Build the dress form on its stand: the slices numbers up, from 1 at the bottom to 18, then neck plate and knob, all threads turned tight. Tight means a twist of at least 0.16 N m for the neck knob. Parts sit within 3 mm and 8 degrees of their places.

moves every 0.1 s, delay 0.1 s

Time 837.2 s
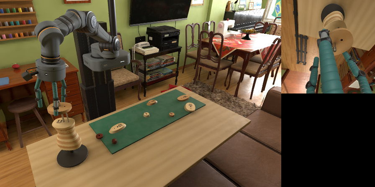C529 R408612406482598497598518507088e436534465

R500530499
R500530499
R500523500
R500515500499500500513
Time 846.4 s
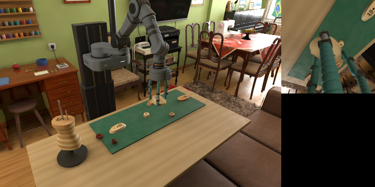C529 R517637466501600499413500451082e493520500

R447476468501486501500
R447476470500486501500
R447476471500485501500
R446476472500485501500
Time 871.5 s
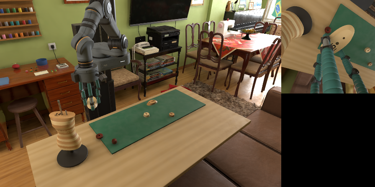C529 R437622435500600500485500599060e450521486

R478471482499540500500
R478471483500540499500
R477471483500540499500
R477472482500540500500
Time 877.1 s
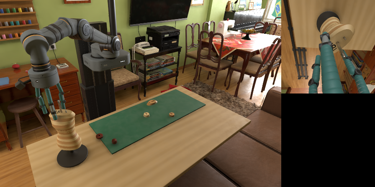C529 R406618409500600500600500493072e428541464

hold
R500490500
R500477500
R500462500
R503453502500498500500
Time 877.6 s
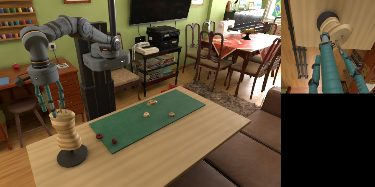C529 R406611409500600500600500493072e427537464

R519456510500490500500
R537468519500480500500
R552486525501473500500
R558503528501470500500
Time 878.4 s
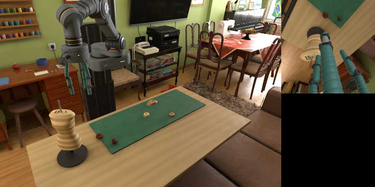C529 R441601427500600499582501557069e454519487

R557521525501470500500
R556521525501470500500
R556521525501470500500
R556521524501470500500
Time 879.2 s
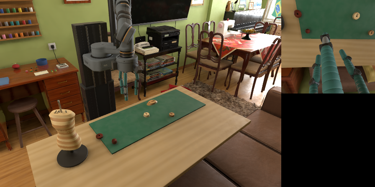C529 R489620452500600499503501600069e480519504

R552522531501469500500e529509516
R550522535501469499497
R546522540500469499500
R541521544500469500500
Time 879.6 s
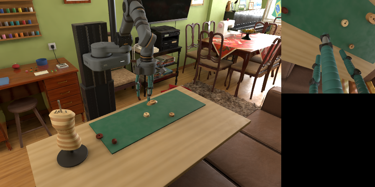C529 R511630467499600500457500590066e492522512

R538521548500469500500
R535521550500470499500
R531521552500471499500
R529520554501471500500
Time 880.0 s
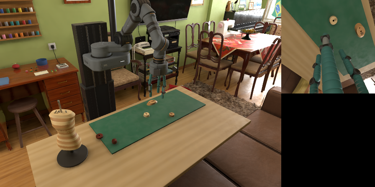C529 R526640489500600499420500560066e502524524

R528520555501471500500
R528521554500471499500
R528521554500471499500
R528520555501471500500
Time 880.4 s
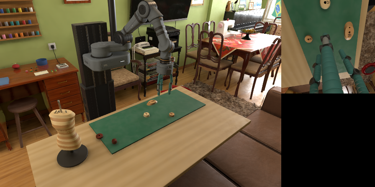C529 R538649514500600499402500519066e512527537

R528520555501471500500
R528520554500471499497
R528520555500471499500e521517537
R527520554501472500500e520520536
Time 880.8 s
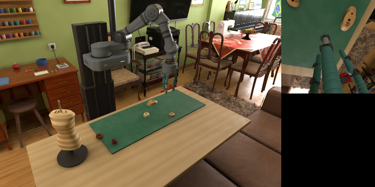C529 R549658538499600499403499475063e522534553

R525519549501474500500e517519533
R522518541501478499500
R515518527501485499500
R507516512501493499500
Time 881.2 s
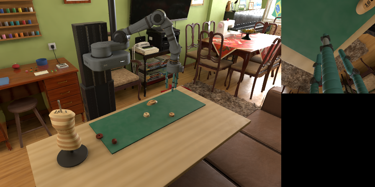C529 R558667559499600500419499441063e529543565

R502510502
hold
hold
R500499500
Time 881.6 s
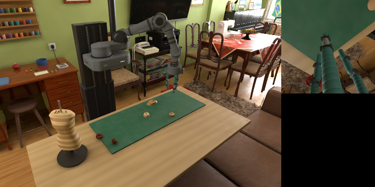C529 R559670561499600500421500439063e530545565

B500499500
B500491500
B501478500
B501464500
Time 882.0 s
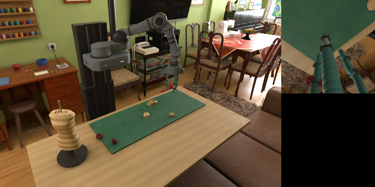C529 R557671560499600500421500439063e526545562

B500452500
B500445500
B501442500
B501445500
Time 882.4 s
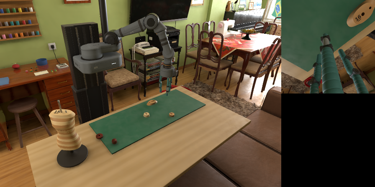C529 R540670546500600500421500439063e508545549

B500452500
B500462500
B501475500
hold
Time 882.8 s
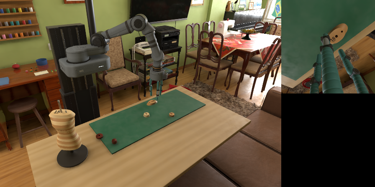C529 R523670534500600501421500439063e494545538

hold
hold
hold
hold
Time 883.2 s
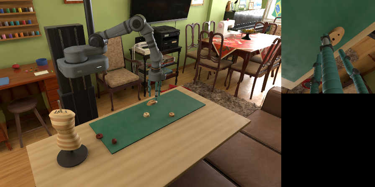C529 R524670534500600500421500439063e494545538

hold
hold
hold
hold
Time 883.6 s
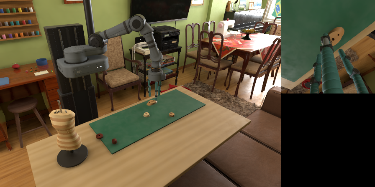C529 R524670534500600500421500439063e494545538

hold
R500507500
R499514500500499500500
R499516499
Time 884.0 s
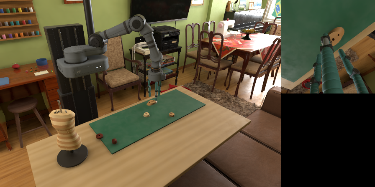C529 R523672534500600500421500439063e495547538

R500515499
R500513500
R500511501499500499481
R500507500
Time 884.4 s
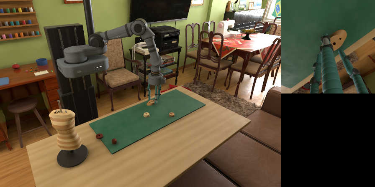C529 R523679533500600500421500438063e497552538

R499503500500500500500
hold
hold
hold
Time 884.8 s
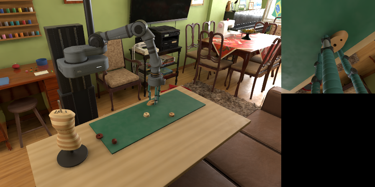C529 R523680534500600500421500438053e497553538

hold
hold
hold
R500499500
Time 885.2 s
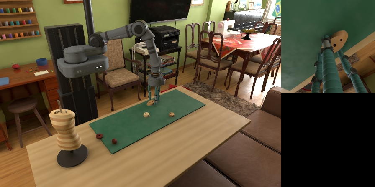C529 R523680534500600500421500438052e497553538

R500496500
R500487500
R500479500
R500476500
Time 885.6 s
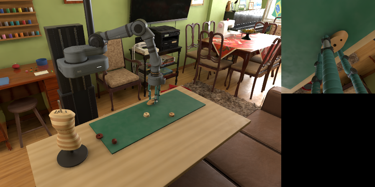C529 R523676534501600500422500438052e495548538

R500479500
R499488500
R500496500
hold
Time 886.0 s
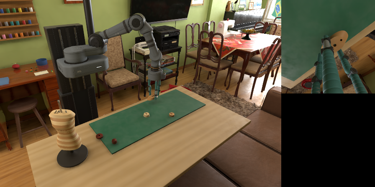C529 R523669534500600500421500438052e493543538

hold
hold
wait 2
R501500501
hold
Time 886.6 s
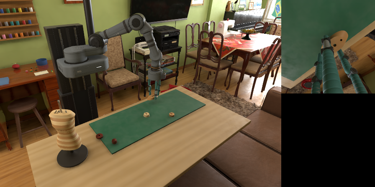C529 R523669534500600500421500438052e494543538

hold
hold
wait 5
R496496491500506500500
R491491481500513500500
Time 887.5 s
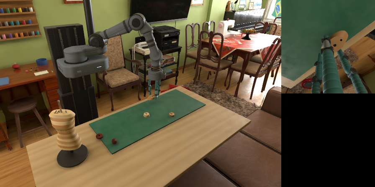C529 R523668533500600500419500441052e493543537

R486484469500521500500
R481479460500528500500
R478476453500533500500
R477475449500536501500
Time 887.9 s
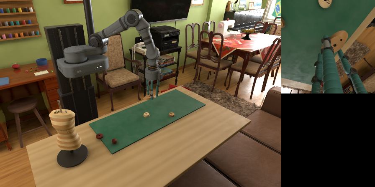C529 R516659516501600500403501477052e486535526

R476474448500537501500
R475473448500537501500
R475473448500537501500
R475473448500538501500
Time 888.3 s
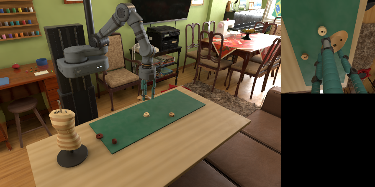C529 R506647492501600500406501534052e476526512

R474474448500538501500
R471474450500537501500
R467473453500537500500e473489482
R464472456500538500500e473491485
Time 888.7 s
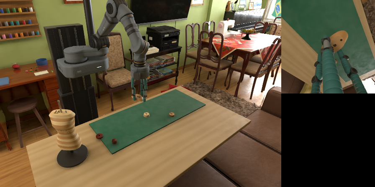C529 R495636470501600500440500580052e465521502

R461473460500538501500
R458474462500537501500
R455474464500536501500
R452474468500536501500
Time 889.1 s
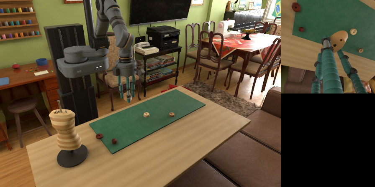C529 R477624452501600500493500600052e454516495

R450475471500536501500
R449475474500535501500
R448476475500534501500
R447476475500534500500
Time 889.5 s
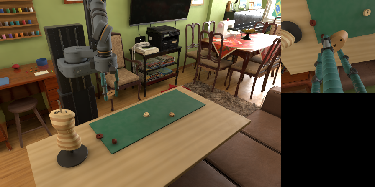C529 R455612439500600500546500589052e442512491

R447475475500535500500
R448475475501534500500
R448475475501534501500
R448476474500535501500
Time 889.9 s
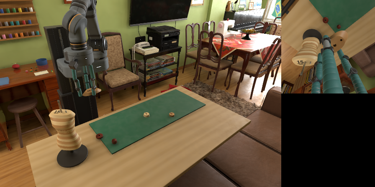C529 R432601427501600500585499553052e432511484

R449479473500535501500
R451483472500533500500
R460492471500528500500
R471501474500523500500
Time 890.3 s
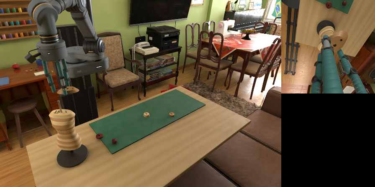C529 R412594414501600500600499506052e422513472

R484509483500514501500
R493512492499506501500
R498508497
R500502500499500500500
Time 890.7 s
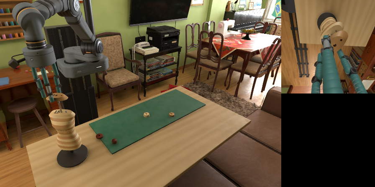C529 R407597409500600500600500492052e419516466

R501500500
hold
hold
hold
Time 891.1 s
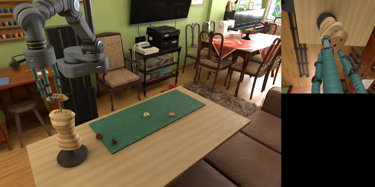C529 R407597409500600500600500492052e419516466

hold
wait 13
R501503500
R501506500
R501507500
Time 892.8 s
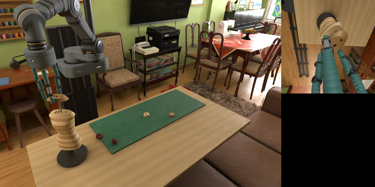C529 R408599409500600500600500492052e420517466

R500506500
R500504500
hold
R500500500
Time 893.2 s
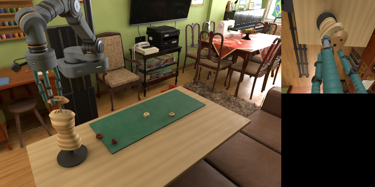C529 R408600409500600500600500492052e420517466

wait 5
R500508500
R500517500
R500525500e501513497
R500527499e501513497
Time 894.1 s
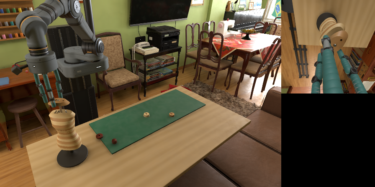C529 R408605409500600500600500492052e420520465

R500522500
R500514500500500500511
R500507500
R500503500
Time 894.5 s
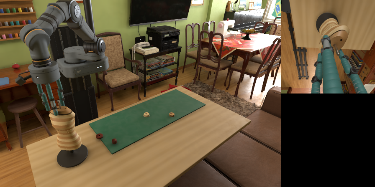C529 R408614409500600501600500492056e420523464

hold
hold
hold
R500490500
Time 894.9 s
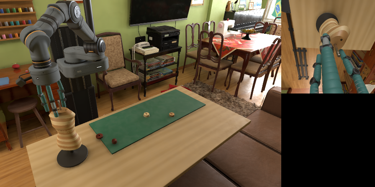C529 R408614409500600500600500492064e420523464

R501477500
R502461501
R506453504500497500500
R525464514500489500497
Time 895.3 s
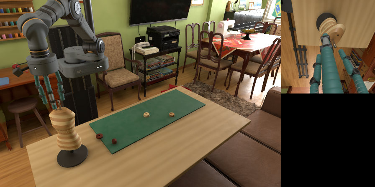C529 R409599409500600500600500494064e420517467

R545483523501481500500
R557504528501476500500
R557519528500475500500
R553528526500475500500
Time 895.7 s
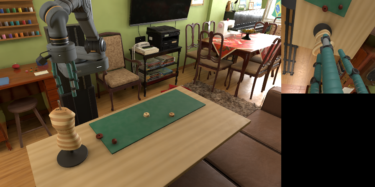C529 R431599421500600500596500527061e431513480

R550532524501476500497
R551534523501476500500
R552535523500476500500
R551535525500476500500
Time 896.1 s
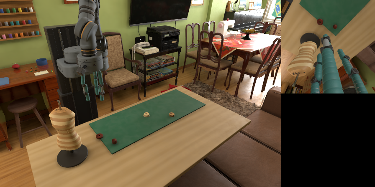C529 R453614433499600500580500560058e442515485

R549534527500476499497
R547534529500476499500
R545535532499475499500e525514515
R543535535499475499500
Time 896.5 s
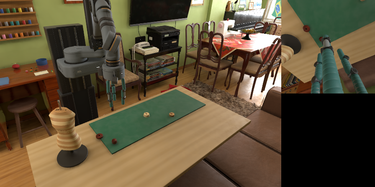C529 R473630446500600500552500585055e453521490

R541534538500476499497
R539534539500476500500
R537535541500476500500
R535535544500475499500
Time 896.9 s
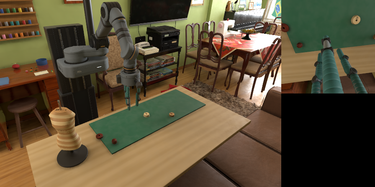C529 R489645465499600500518500598052e466528497

R534534545500476499497
R533534544500476499500
R532534541500477499500
R526532533500482499500
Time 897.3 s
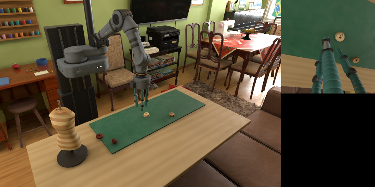C529 R503661485499600500481500598049e478537505

R518530523500487499500
R510526512500493499500
R504520504
R501511501500500499500
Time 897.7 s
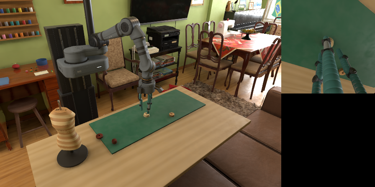C529 R508672492499600500469500595049e485546508

hold
hold
hold
R500507499500499500500
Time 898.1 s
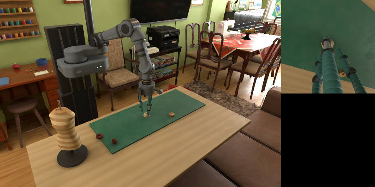C529 R508673492500600500469500595049e485547508

R500514498500498500500
R500515499
R500513500500500500479
R500508500500500500500
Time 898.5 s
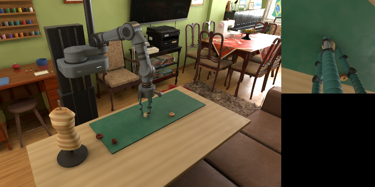C529 R508679492499600500467500594047e486552506

R500503500
R500501500
hold
hold
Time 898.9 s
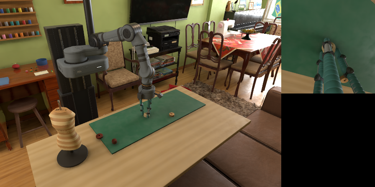C529 R508680491500600500467500594036e487553506

hold
hold
hold
R500499500
R500496500
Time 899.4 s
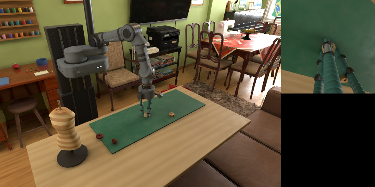C529 R508680492500600500467500594035e487552506

R500487500
R500479500
R500476500e492482507
R500479500
